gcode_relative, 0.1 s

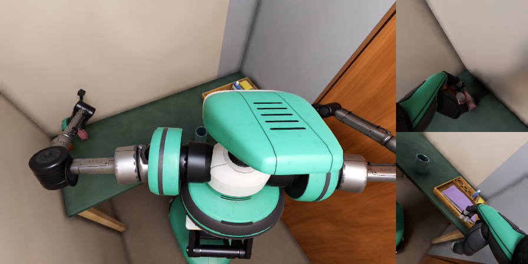R 347 -291 167, -1 0 -100, 74 67 -1, 60, tips 15 9 125, 24 85 126, 6 84 126, -10 40 66, -22 39 59. L 314 695 77, 18 6 -98, 28 -96 -1, 22, tips 15 -28 124, 24 -65 125, 6 -64 125, -10 -40 61, -21 -40 56. Base. Camera -205 132 940, 53 -2 -85, 3 -100 4

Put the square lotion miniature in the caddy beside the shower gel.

T1 G91 G1 X0.0 Y0.0 Z0.0 A0.0 B0.0 C0.0 S60.2
T2 G91 G1 X0.0 Y0.1 Z1.8 A0.0 B0.0 C0.0 S7.2
